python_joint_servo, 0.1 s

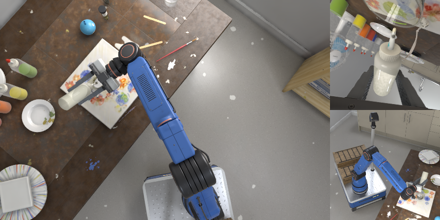R joints -16 24 87 79 92 50, 887 388 166, -37 91 -17, -86 -41 -32, 53. Camera 657 71 1148, 11 -2 -99, -18 -98 0
arm.servo_j([-0.283, 0.418, 1.511, 1.373, 1.604, 0.871])
arm.gripper.move(0.053)

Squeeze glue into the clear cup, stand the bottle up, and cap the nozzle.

arm.servo_j([-0.298, 0.395, 1.496, 1.279, 1.561, 0.830])
arm.gripper.move(0.050)
